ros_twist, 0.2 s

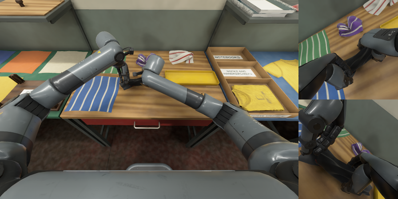R 620 18 798, 0 2 -100, 98 19 0, 40, tips 16 18 124, 26 76 125, 6 75 125, -15 70 121. L 574 126 844, -45 -15 -88, -89 -6 46, 3, tips 17 -37 123, 24 -57 124, 6 -57 124, -14 -57 121. Base. Head 0 55. Camera 122 0 1304, 57 0 -82, 0 -100 0

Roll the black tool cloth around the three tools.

right_twist: {linear: {x: 0.000, y: 0.000, z: 0.000}, angular: {x: 0.00, y: 0.00, z: 0.00}}
right_gripper: {position: 0.025}
right_thumb: {thumb_x: 0.000, thumb_y: 0.000, thumb_z: 0.000}
right_index: {index_x: 0.000, index_y: 0.000, index_z: 0.000}
right_middle: {middle_x: 0.000, middle_y: 0.000, middle_z: 0.000}
right_ring: {ring_x: 0.000, ring_y: 0.000, ring_z: 0.000}
left_twist: {linear: {x: 0.000, y: 0.000, z: 0.000}, angular: {x: 0.00, y: 0.00, z: 0.00}}
left_gripper: {position: 0.003}
left_thumb: {thumb_x: 0.000, thumb_y: 0.000, thumb_z: 0.000}
left_index: {index_x: 0.000, index_y: 0.000, index_z: 0.000}
left_middle: {middle_x: 0.000, middle_y: 0.000, middle_z: 0.000}
left_ring: {ring_x: 0.000, ring_y: 0.000, ring_z: 0.000}
cmd_vel: {linear: {x: 0.000, y: 0.000}, angular: {z: 0.00}}
head: {pan: 0.00, tilt: 0.00}
